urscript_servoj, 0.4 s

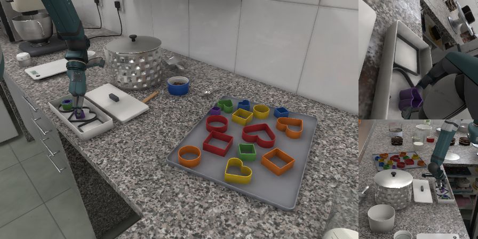R joints -55 79 75 67 160, 293 325 30, -22 3 -97, -34 -94 4, 15, tips 15 25 124, 15 66 125, 6 44 69. Torso joints 906. Base. Camera 190 -519 498, 43 71 -56, 84 -53 -3
servoj([-0.9571, 1.3841, 1.3162, 1.1607, 2.8000])
rq_move(216)
set_thumb([0.015, 0.025, 0.124])
set_index([0.015, 0.066, 0.125])
set_middle([0.006, 0.044, 0.069])
set_torso([0.906])
set_base([0.000, 0.000, 0.0000])

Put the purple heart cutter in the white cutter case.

servoj([-0.9586, 1.3843, 1.3163, 1.1591, 2.8010])
rq_move(221)
set_thumb([0.015, 0.026, 0.124])
set_index([0.015, 0.065, 0.125])
